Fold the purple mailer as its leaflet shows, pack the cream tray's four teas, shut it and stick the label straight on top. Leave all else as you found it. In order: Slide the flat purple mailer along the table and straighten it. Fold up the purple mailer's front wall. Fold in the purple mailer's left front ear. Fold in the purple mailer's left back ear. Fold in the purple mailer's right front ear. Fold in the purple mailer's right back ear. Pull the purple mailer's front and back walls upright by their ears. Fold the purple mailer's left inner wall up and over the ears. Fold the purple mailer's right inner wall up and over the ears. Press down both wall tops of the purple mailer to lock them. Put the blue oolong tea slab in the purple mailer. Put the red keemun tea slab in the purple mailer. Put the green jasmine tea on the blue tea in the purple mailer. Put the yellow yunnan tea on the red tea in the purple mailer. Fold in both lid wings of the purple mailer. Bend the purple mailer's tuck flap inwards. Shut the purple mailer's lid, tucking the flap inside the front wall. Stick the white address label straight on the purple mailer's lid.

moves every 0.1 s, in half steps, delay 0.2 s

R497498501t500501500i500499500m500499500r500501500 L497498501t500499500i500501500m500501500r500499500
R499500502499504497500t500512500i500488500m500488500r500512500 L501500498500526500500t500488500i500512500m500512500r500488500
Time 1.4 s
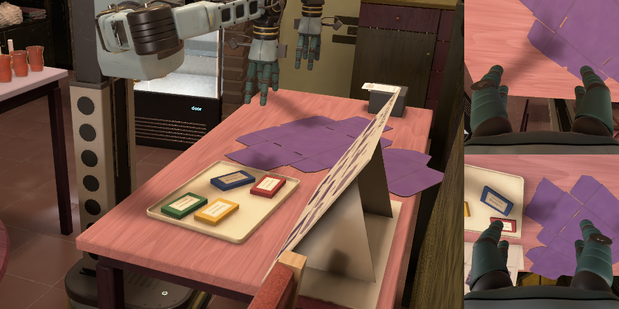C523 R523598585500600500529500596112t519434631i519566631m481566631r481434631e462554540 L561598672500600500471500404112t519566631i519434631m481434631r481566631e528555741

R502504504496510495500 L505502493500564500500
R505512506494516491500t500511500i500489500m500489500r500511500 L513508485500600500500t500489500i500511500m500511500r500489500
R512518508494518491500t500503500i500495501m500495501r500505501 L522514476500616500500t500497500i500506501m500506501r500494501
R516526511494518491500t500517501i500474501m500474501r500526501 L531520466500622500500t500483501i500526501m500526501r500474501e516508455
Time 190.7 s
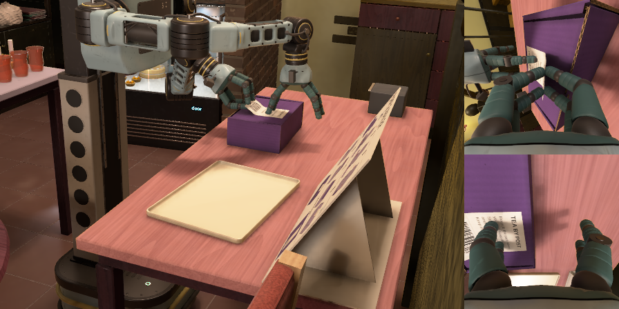C523 R549621621508600497593492465112t519428628i519566631m481566631r481427628e478566585 L517619632580554473449584517000t519512629i519497625m481497626r481510629e461632709

Rt500516506r500519507 L488496504501500503500t500499500m500497502
Rt500517506r500520507 L491496503501502503500i500498502m500498502r500499499
Rt500517506r500520507 L491494503501502503500t500499500i500498502m500498502e505500496
Rt500518506r500521507 L492494502502500504500r500499499e512500496
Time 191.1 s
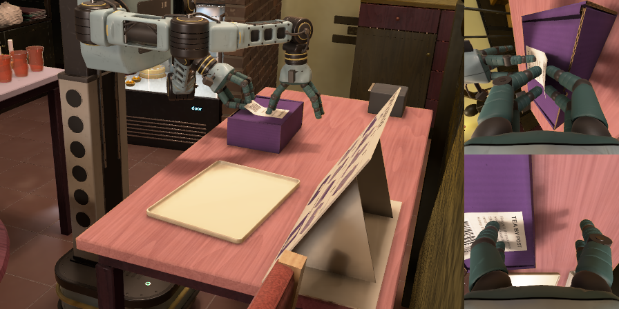C523 R549621621508600497594492465112t519429629i519566631m481566631r481429629e478566585 L516619632579556473447583518005t519514631i519492629m481493628r481513631e462632708

Rt500518506r500521507 L493496503502500504500r500497499e512498494
Rt500517505r500521506 Lt500504500i500492501m500491501r500504500
Rt500516505 L503502499501500503500t500506500i500491500m500489500r500507500
Rr500520505 Li500492500m500491500
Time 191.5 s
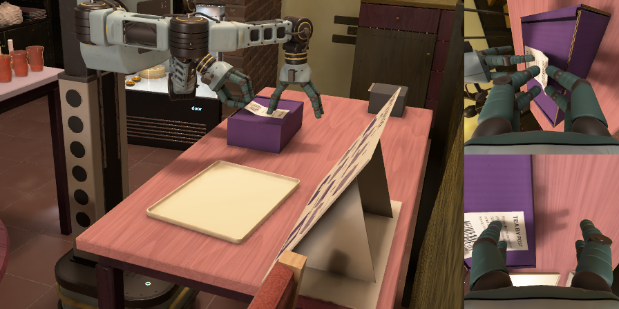C523 R549621621507600498593492465112t519433631i519566631m481566631r481432631e478566586 L515618632578557473446582519007t519513631i519490631m481491630r481512631e464632708

Lm500495500r500504500
hold
hold
hold
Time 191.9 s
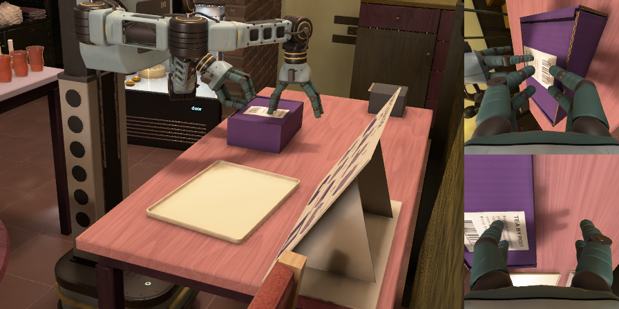C523 R548621621507600498594492465112t519435632i519566631m481566631r481435631e478566586 L515618633577558473445581519021t519519631i519482631m481482631r481519631e464632707

Rt500513503r500517504
hold
Rt500512503 L508502498
Rr500516504 L508504498
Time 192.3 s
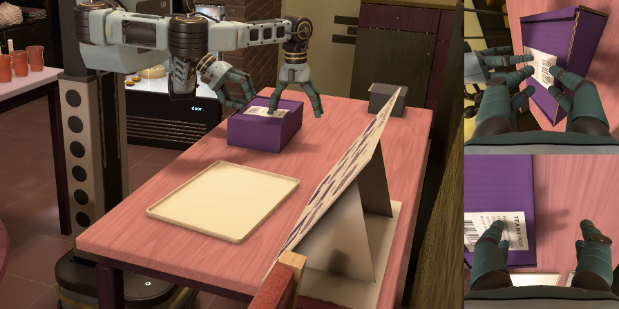C523 R548621621507600498594493465112t519436632i519566631m481566631r481435631e478566586 L515618633577558473445581519022t519519631i519481631m481482631r481519631e464632707

hold
Rt501510503
Rr500515505
hold
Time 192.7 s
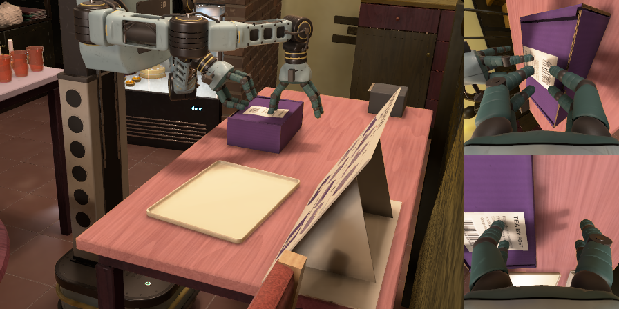C523 R549621621507600498594492465112t519436631i519566631m481566631r481435631e478566586 L515618632577558473445581519022t519519631i519481631m481481631r481519631e464632707

Rt500510503
R508508496t500509503 L495498504
R508490496 L479494510500498500500
R502478497t500513500i500489500m500489500r500515501 L469490527499494494500
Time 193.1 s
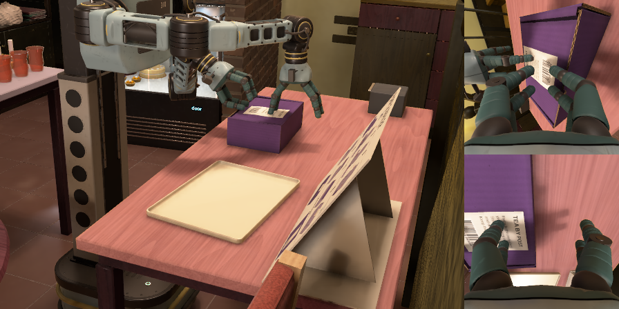C523 R549621621507600498593492465112t519436631i519566631m481566631r481434631e478566586 L515618632577558473445581519022t519519631i519481631m481481631r481519631e464632707

R491478503498500496500t500509499i500488500m500487500r500510499 L474488552495484482500e498508542
R463484515502502501500t500505498i500489500m500488500 L485484585495476472500e528508568
R432492528503502507500t500507499i500490500m500489500r500504498 L502482613492470465500e567502593
R414500536503502509500t500503499i500491500m500495500r500506499 L513484621492468465500e590492594
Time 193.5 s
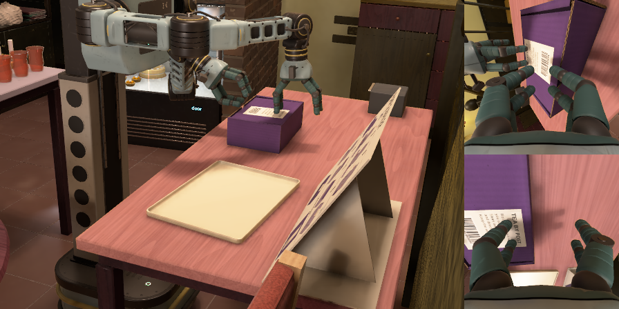C523 R549618621509600496593490465093t519448632i519557632m481557631r481448633e478565585 L512617638581553477449585515022t519519631i519481631m481481631r481519631e462633710

R407504535504500512500t500503499i500496499m500495500r500502499 L519490603493468468500e580486577
R418508531504500512500t500502500i500497500m500495500r500503500 L514494571494474474500e549488549
R442510521505500511500t500503500i500497500r500503500 L507496536497482483500
R465514512t500512500i500484500m500483500r500517500 L501498516
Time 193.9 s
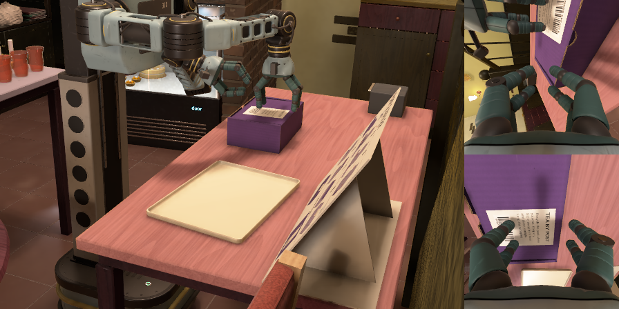C523 R535618626504600498593495464080t519452631i519549631m481550631r481452631e474565579 L514614657593536490465593504022t519519631i519481631m481481631r481519631e474632726

R481520506t500503500i500496500m500496500r500503500
R489524505t500498500i500501500m500501500r500498500 L499500502
R493524503
R496510502
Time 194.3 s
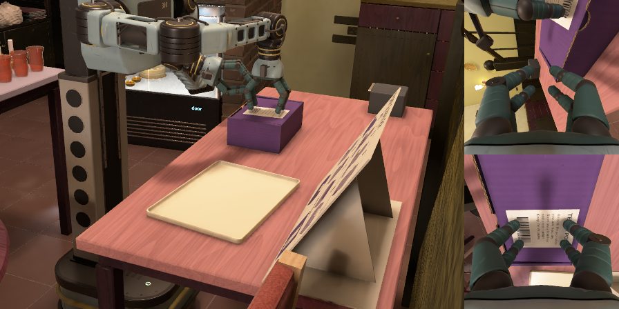C523 R529621628501600500593499464065t519459631i519540632m481540631r481460632e473567576 L514613660595531495469595501022t519519631i519481631m481481631r481519631e477632729

R500496500i500504500m500504500
R501486498t500511500i500489500m500489500r500509499
R501484498r500510499
Rt500511500r500510500
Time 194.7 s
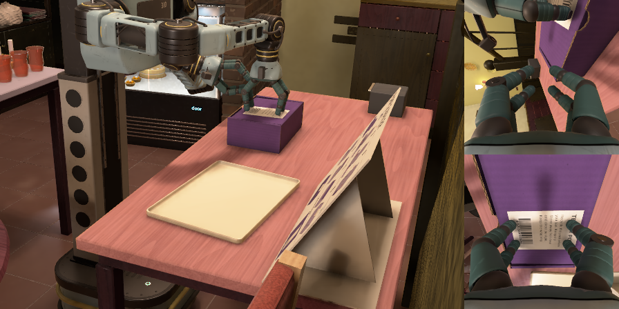C523 R528621629501600500593499464075t519454631i519545631m481545631r481454632e472568576 L514613660595531495469595501022t519519631i519481631m481481631r481519631e477632729

R496492502t500512500i500488500m500488500r500512500
R499498502t500512500i500488500m500488500r500512500
R499506502t500505500m500493500r500512500
R499514502t500505500m500494500r500505500
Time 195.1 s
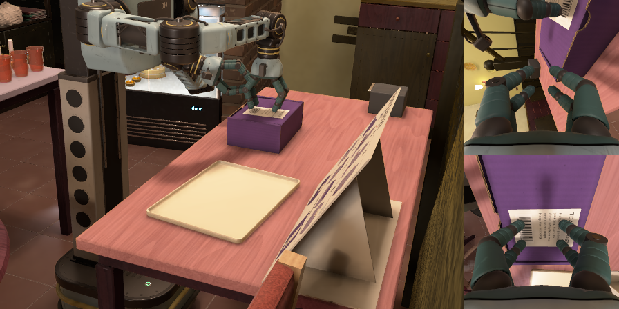C523 R528620628501600500593500464046t519469631i519532631m481531631r481467631e472567576 L514613660595531495469595501022t519519631i519481631m481481631r481519631e477632728

R497522501t500501500i500499500m500499500e500506500
R497514501t500507498i500492498m500492498r500506498e500500500
R497488501t500512496i500484495m500484495r500516495
R497466498t500510497i500485496r500514496
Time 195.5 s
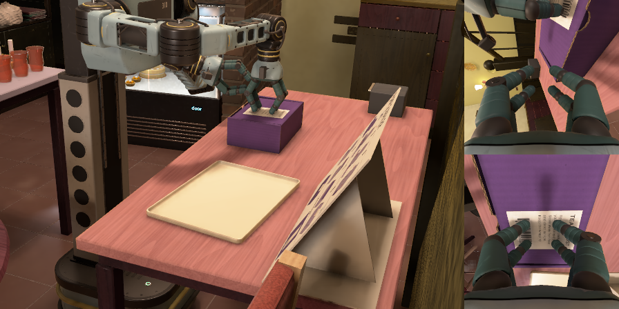C523 R528621629501600500593499464033t519475631i519524631m481524631r481474631e473568576 L514613660595531495469595501022t519519631i519481631m481481631r481519631e477632729

R496440495t500499500i500498499m500498499r500502499
R486432471t500486503i500515503m500515503r500486503
R469432432t500482502i500521503m500521503r500481503
R455442393t500487501m500517502r500484502
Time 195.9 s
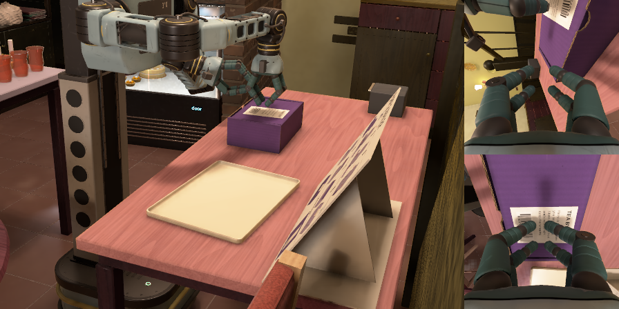C523 R528615628501600500593499464014t519483629i519513628m481513628r481485628e472565576 L514613660595531495469595501022t519519631i519481631m481481631r481519631e477632729

R448450371m500510501e423478422
R452464384
R466476423
R483488461
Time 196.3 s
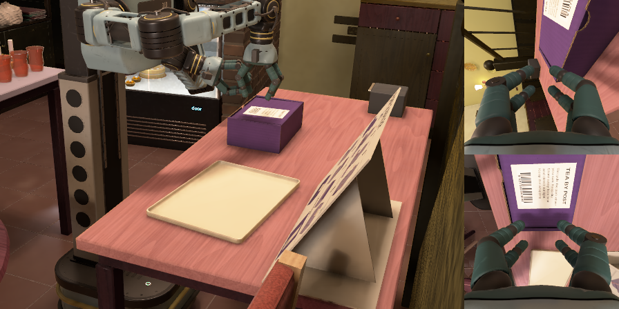C523 R522607613501600500593499464047t519468631i519531631m481531631r481469631e463561565 L514613660595531495469595501022t519519631i519481631m481481631r481519631e477632729

hold
hold
hold
hold
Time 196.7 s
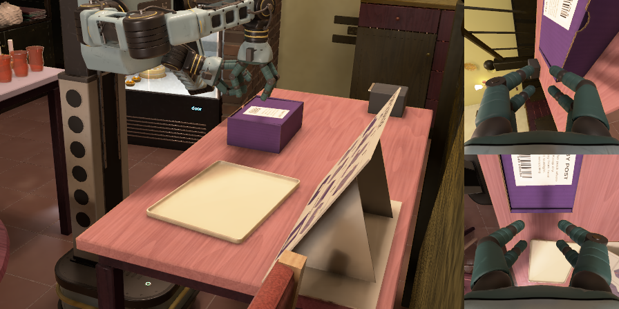C523 R519604603501600500593499464049t519467631i519532631m481533631r481467631e456560559 L514613660595531495469595501022t519519631i519481631m481481631r481519631e477632728

hold
hold
L496498502
L495498504
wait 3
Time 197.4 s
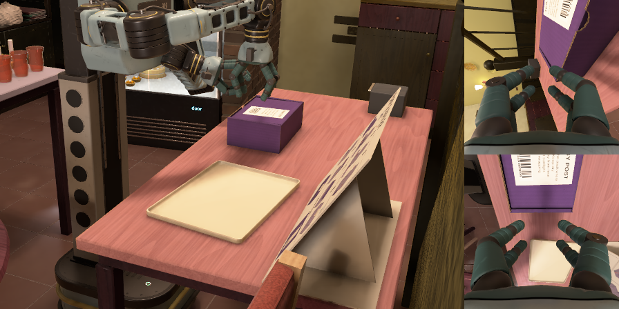C523 R519604603500600500593500464049t519467631i519532631m481533631r481467631e456560559 L514613660595531495469595501022t519519631i519481631m481481631r481519631e477632728

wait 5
R497498501t500499500i500502500m500501500r500499500 L503498502t500502500i500498500m500498500r500502500
R491494492t500487500i500514500m500513500r500487500 L521494508500496500500t500507500i500493500m500493500r500507500e486504503
R482490480t500485500i500516500m500515500r500485500 L547488516500492500500e469508503
R469484461i500513500 L581480527500490500500e453510504
R457478446t500494500r500493500 L607474538500490500500t500505500i500494500m500494500r500506500e474506506
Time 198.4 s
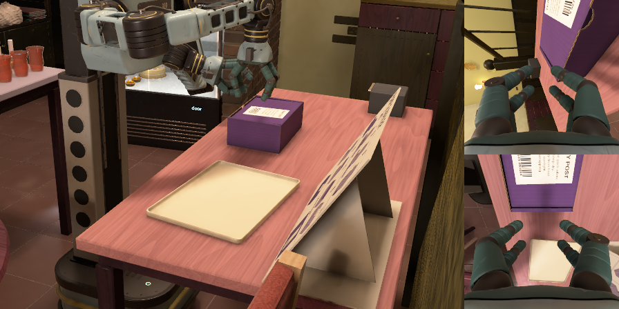C523 R518603602500600500593500464061t519461631i519538631m481538631r481462631e456560559 L516613661595531496469595501029t519523631i519478631m481478631r481522631e476632729

R451476437 L618472550500490500500t500513500i500487500m500486500r500513500
R451476437 L619472560499488497500
R459480450 L614472574499488497500
R469484464 L612472585499488497500t500503500i500495500m500496500
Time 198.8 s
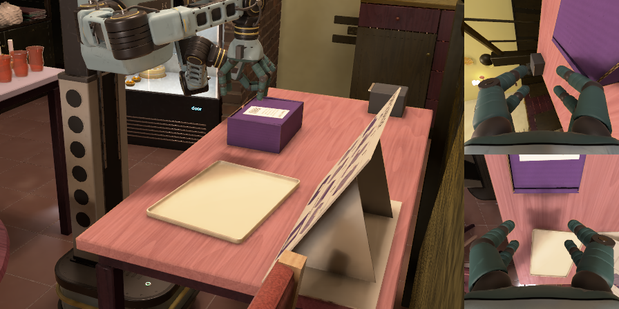C523 R511600593501600500593499464079t519452631i519547631m481547631r481452631e448560554 L534609667595532502468595499048t519532631i519469631m481469631r481531631e472633729

R481490482 L600474587500490500500
L586478579500490500500e533484537
L558484557500492500500r500501500
L532490532
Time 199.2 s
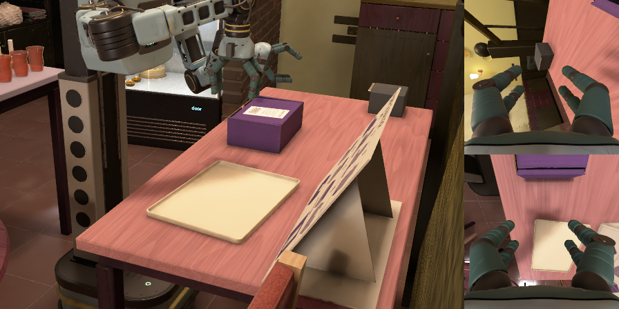C523 R506598586501600500593499464080t519452631i519548631m481548631r481452631e441560551 L552605681595531508469595497060t519538631i519462631m481462631r481537631e477631734

L511496512499496497500
hold
hold
hold
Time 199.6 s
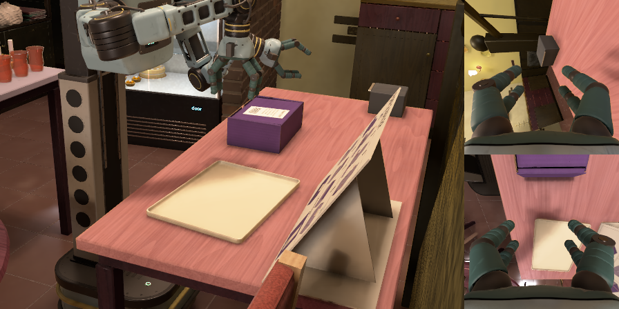C523 R506597586500600500593500464080t519452631i519548631m481548631r481452631e440559551 L558603686595531511470595496060t519538631i519462631m481462631r481538631e480630738

hold
hold
hold
hold
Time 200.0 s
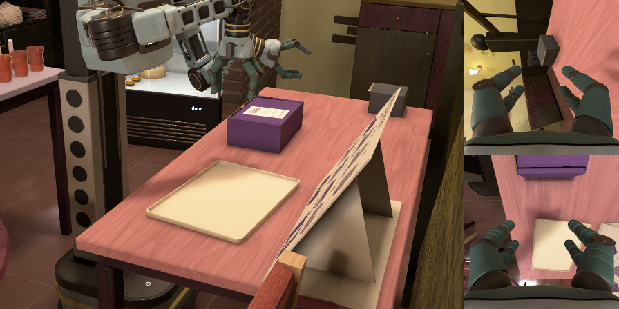C523 R506597586500600500593500464080t519452631i519548631m481548631r481452631e440559551 L558603686595530512470595496060t519538631i519462631m481462631r481538631e480630738

hold
hold
hold
hold
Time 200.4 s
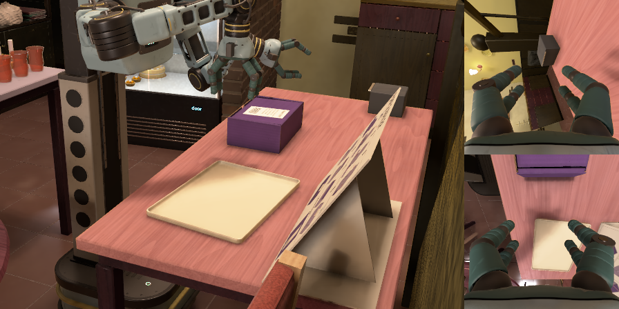C523 R506597586500600500593500464080t519452631i519548631m481548631r481452631e440559551 L558603686595530512470595496060t519538631i519462631m481462631r481538631e480630738

done
